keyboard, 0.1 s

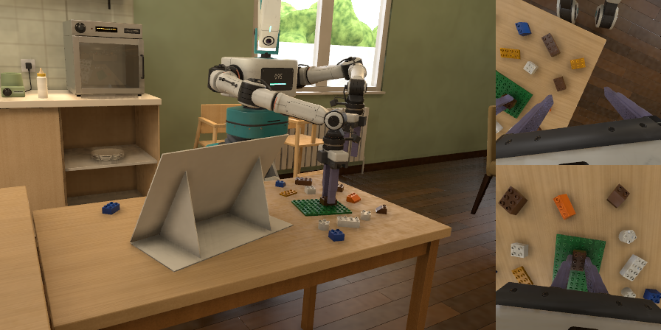R 284 448 1317, 0 100 0, 25 0 -97, 30. L 398 362 1557, -1 100 0, 49 1 87, 128. Base. Camera 482, 1 26 97, 100 -4 0

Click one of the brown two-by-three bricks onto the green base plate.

R> f5 x10
